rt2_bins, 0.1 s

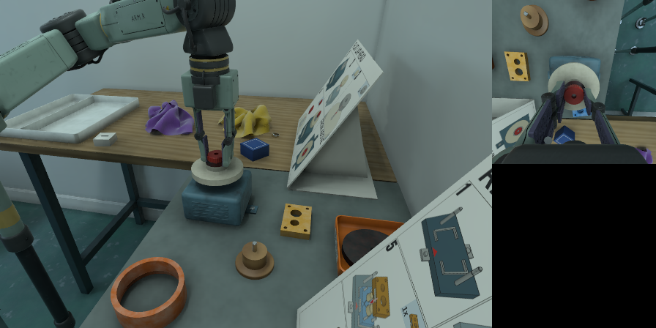R 553 232 928, 0 0 -100, -100 -1 0, 32. Base. Camera 709 -243 1185, -18 85 -50, 98 20 -1

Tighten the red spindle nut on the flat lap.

0 128 128 128 128 128 86 206 128 128 128
